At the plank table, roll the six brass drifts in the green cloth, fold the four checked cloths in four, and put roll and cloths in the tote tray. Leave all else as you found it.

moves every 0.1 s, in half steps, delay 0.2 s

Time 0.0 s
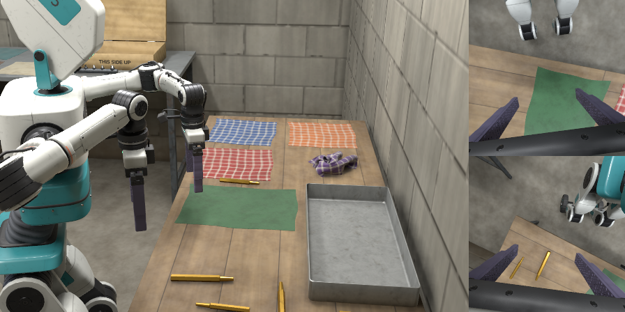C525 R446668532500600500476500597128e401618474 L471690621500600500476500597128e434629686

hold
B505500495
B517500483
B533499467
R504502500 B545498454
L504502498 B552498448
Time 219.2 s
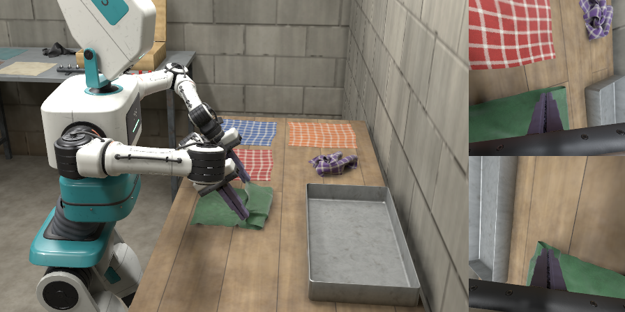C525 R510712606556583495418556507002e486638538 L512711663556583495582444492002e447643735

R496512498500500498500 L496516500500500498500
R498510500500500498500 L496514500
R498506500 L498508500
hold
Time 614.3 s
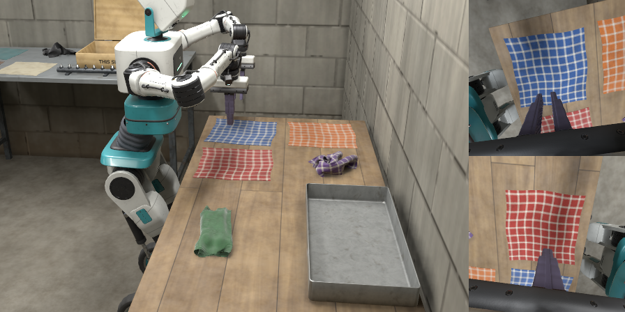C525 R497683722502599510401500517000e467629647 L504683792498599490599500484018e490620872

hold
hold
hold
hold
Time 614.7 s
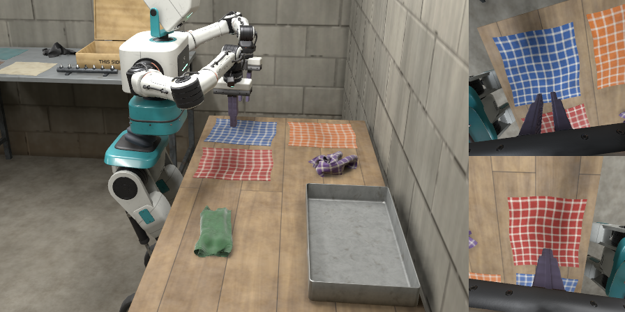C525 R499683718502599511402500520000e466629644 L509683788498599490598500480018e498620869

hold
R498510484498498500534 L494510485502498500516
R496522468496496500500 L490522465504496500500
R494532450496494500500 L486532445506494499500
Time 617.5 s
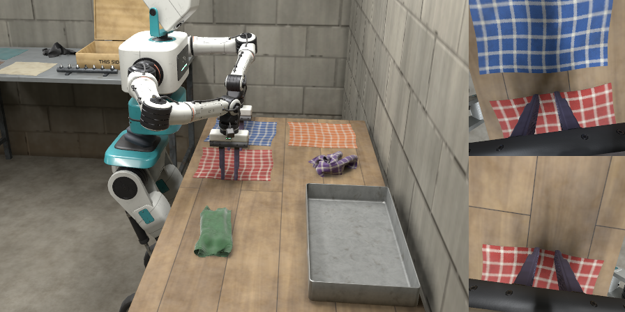C525 R496721686500600500400500509034e444642633 L500721750500600500600500491034e512634822

R500504500500500500497 L500504502500500500497
hold
hold
R500504500500500500508 L500504502502500500497
hold
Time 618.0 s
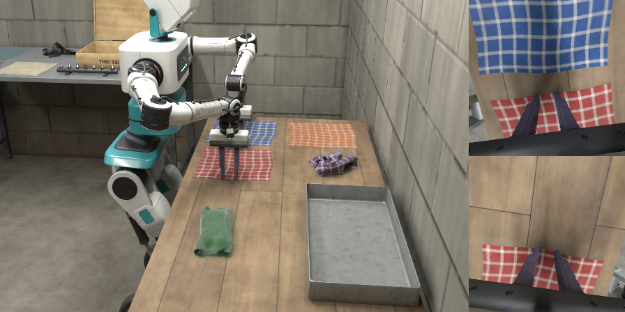C525 R496721686500600500400500509034e444642633 L500721750500600500600500491032e512634822

R500504498500500500497 L500504500500500500497
hold
L500504500500500500497
R500504500500500500497
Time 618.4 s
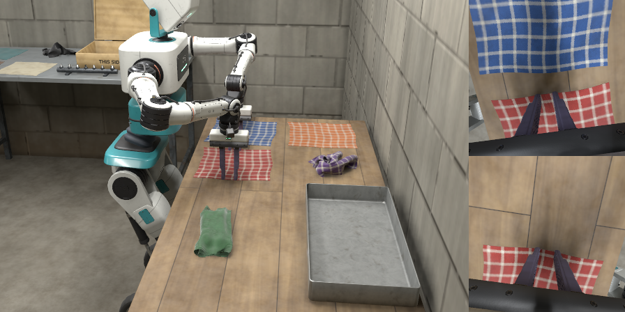C525 R496721686500600500400500509030e444642633 L500721750500600500600500491026e512634822

L500504502500500502497
R500504500500500500497
L500504502502500500497
R500504498500500500497
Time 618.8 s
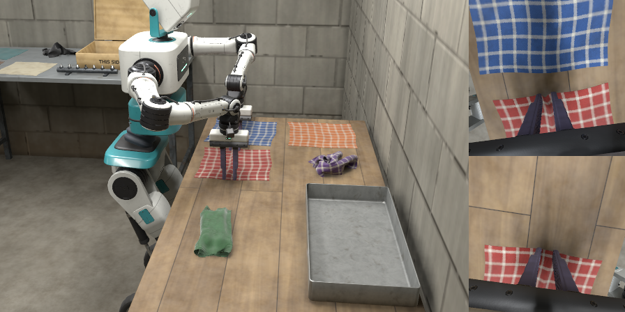C525 R496721686500600500400500509023e444642633 L500721750500600500600500491021e512634822

L500504500500500500497
R500504500500500500497
L500504502500500500497
R500504500500500500497
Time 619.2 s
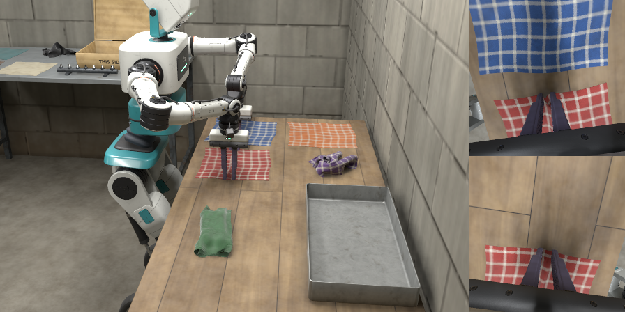C525 R496721686500600500400500509020e444642633 L500721750500600500600500491015e512634822

L500504502502500500497
R500504498498500500497
L500504500500500502497
R500504500500500500497
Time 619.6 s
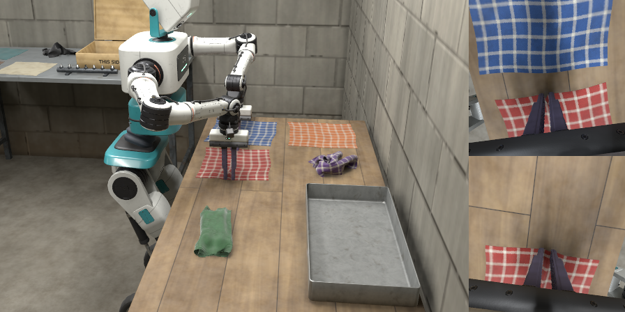C525 R496721686500600500400500509015e444642633 L500721750500600500600500490010e512634822

L500504502500500500497
R500504498500500500497
hold
R500504498500502502497
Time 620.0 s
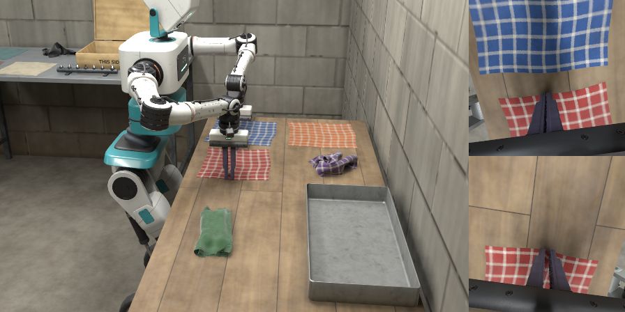C525 R496721686501600500400501509005e444642633 L500721750500600500600500490001e512634822

hold
L500504502502498500508
hold
hold
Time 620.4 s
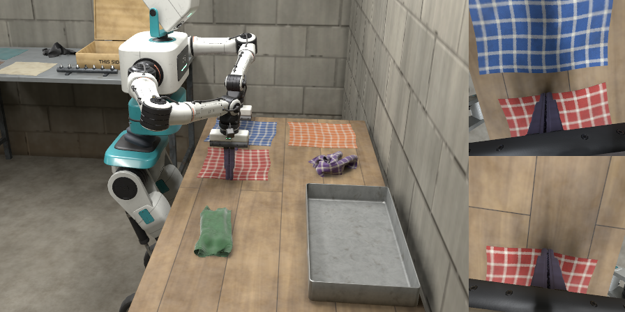C525 R496721686500600501400500510001e444642633 L500721750500600500600500491001e512634822

R500504498498498500508 L500504502500500502508
hold
R500504498500500500500
hold
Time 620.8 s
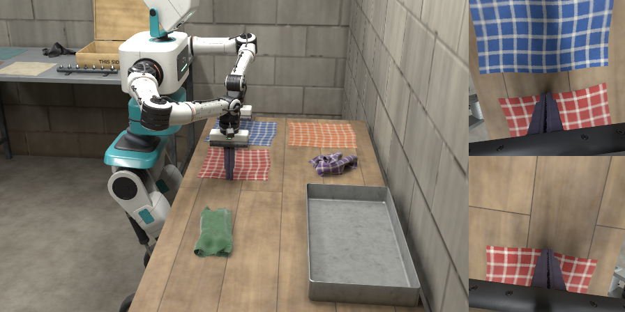C525 R496721686500600500400500509001e444642633 L500721750500600500600500491002e512634822

hold
hold
hold
R500502498498500500490 L500502502502500500490
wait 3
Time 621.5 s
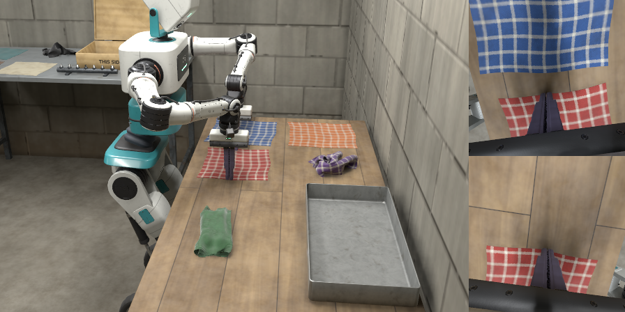C525 R496720686500600500400500509002e444642633 L500720750500600500600500491002e512634822

hold
hold
R500502498500500500500
hold
hold
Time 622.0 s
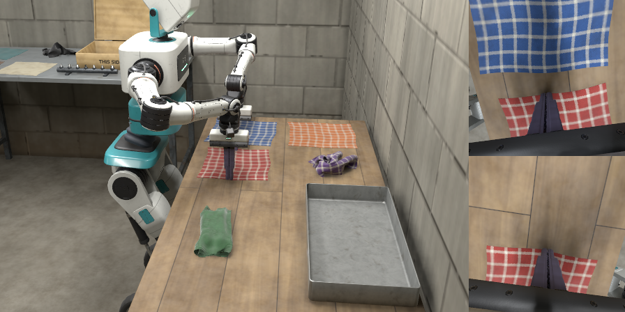C525 R496720686500600500400500509001e444642633 L500720750500600500600500491001e512634822

R500488498 L500488502e500488502
R500474498500498500500 L500474502500498500500e498476500
R498458500500496500500 L498458500500496500500
R492448501 L496448500
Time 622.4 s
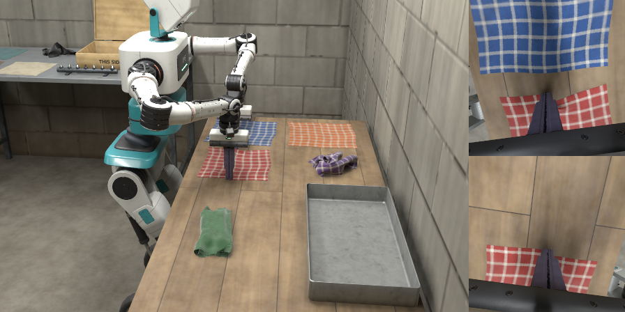C525 R496720686500600500400500509001e444641633 L500720750500600500600500491001e512633822

R488442501 L492442501
R482444502 L486444502
R478444501 L482444502500502500500
R476444501500502500500 L480444502
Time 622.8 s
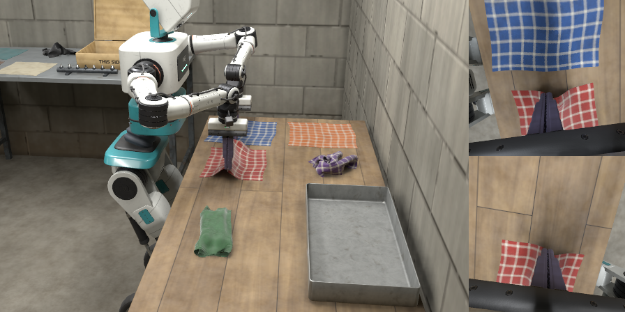C525 R495709686500600500400500507001e442639632 L499709750500600500600500493001e511627823

R474446503 L480444502500502500500
R474448503500502502500 L478446503
R476450501 L478452501e492466497
R478456501 L478456503e492470497
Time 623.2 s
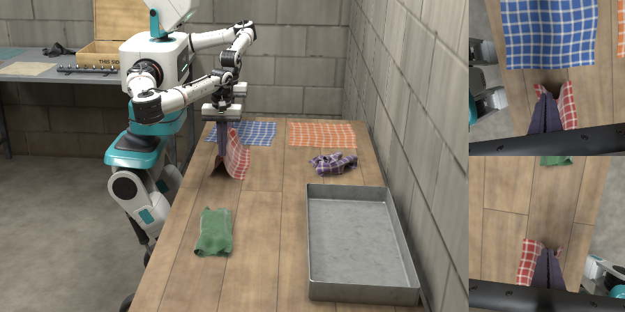C525 R489696687501600500400501508001e438636631 L495696751501600500600499491001e510621824

R482466502498500500500 L482464502e494480499
R486474502 L486474502
R492486501 L492486501
hold
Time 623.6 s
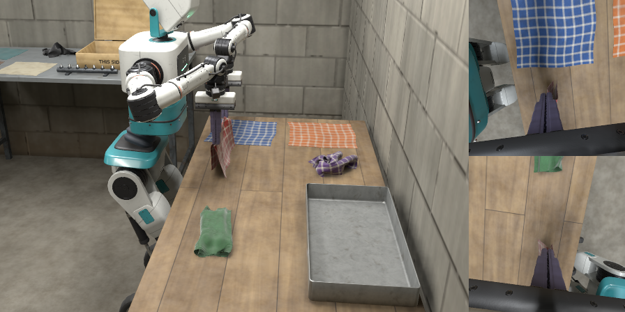C525 R485687687500600500400500509001e436634631 L491687751501600500600499491001e508615824

hold
hold
hold
hold
